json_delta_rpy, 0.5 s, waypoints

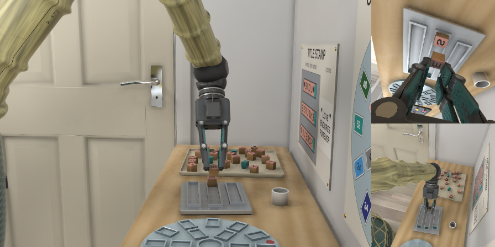R 633 -200 884, -20 -40 -89, 89 -46 1, 21. Camera 147 -1005 1150, 45 87 -18, 89 -46 -1

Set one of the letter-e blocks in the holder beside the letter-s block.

{"arm": {"position": {"x": -2.7, "y": 0.2, "z": -17.6}, "rotation": {"roll": 0.0, "pitch": 0.8, "yaw": 0.0}, "grip": 0.16}}
